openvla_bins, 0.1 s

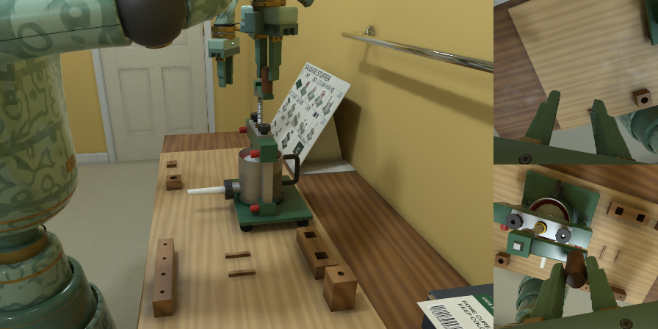R 41 -179 753, 2 91 42, 63 32 -71, 24. L -61 -241 1119, 1 92 39, -38 37 -85, 36. Base. Camera 485, -1 -92 -39

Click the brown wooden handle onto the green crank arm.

128 131 129 128 128 128 33 128 128 128 128 128 128 83 128 128 128
